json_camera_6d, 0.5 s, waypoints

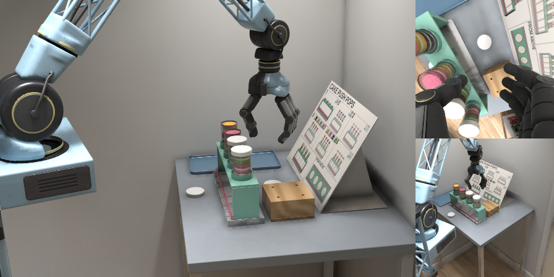R 174 -21 1739, 3 95 32, 94 9 -34, 68, tips 0 -46 176, 30 45 178, 0 45 178, -30 44 178. Base. Camera 761, -4 -94 -33
{"arm": {"position": [0.174, -0.021, 1.739], "rotation": [0.351, -0.310, 0.883, 0.936, 0.088, -0.341], "gripper": 0.068, "thumb": [0.000, -0.046, 0.176], "index": [0.030, 0.045, 0.178], "middle": [0.000, 0.045, 0.178], "ring": [-0.030, 0.044, 0.178]}, "base": [0.000, 0.000, 0.000]}

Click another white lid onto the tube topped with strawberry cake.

{"arm": {"position": [0.197, 0.079, 1.830], "rotation": [0.612, -0.281, 0.739, 0.790, 0.171, -0.588], "gripper": 0.068, "thumb": [0.000, -0.046, 0.176], "index": [0.030, 0.044, 0.178], "middle": [0.000, 0.045, 0.178], "ring": [-0.030, 0.044, 0.178]}, "base": [0.000, 0.000, 0.000]}
